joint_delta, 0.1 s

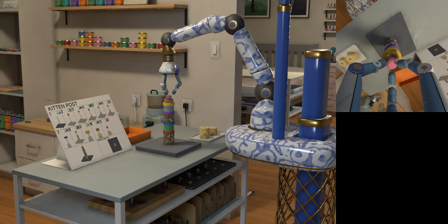R joints -17 21 -2 88 1 71 -16, 515 125 286, 0 0 -100, 86 52 0, 27, tips 0 -23 145, 18 10 144, -18 10 144. Torso joints 510. Base. Camera -749 2000 620, 55 -81 -19, -83 -56 0

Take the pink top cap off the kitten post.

R500502500508500489500509t500497502i505503503m495503503 B500500500
